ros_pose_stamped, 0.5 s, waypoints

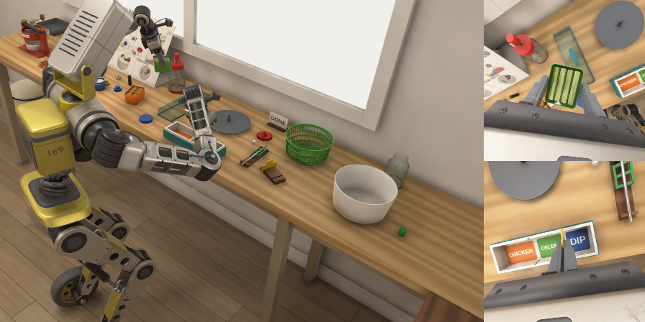R 496 -29 93, 35 10 -93, 28 -96 1, 2. L 507 331 245, 40 3 -91, -37 -91 -19, 59. Base. Camera -325 -1254 1081, 51 62 -60, 81 -59 8
right_pose: {position: {x: 0.4959, y: -0.0287, z: 0.0929}, orientation: {x: -0.973, y: -0.142, z: -0.181, w: 0.023}}
right_gripper: {position: 0.0022}
left_pose: {position: {x: 0.5069, y: 0.3314, z: 0.2452}, orientation: {x: -0.957, y: 0.204, z: -0.198, w: 0.059}}
left_gripper: {position: 0.0594}
base: {forward: 0.0000, left: 0.0000, turn_left: 0.000}

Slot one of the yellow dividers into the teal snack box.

right_pose: {position: {x: 0.4932, y: -0.0264, z: 0.0836}, orientation: {x: -0.973, y: -0.143, z: -0.181, w: 0.024}}
right_gripper: {position: 0.0000}
left_pose: {position: {x: 0.5066, y: 0.3314, z: 0.2459}, orientation: {x: -0.957, y: 0.204, z: -0.198, w: 0.059}}
left_gripper: {position: 0.0557}
base: {forward: 0.0001, left: -0.0001, turn_left: 0.000}
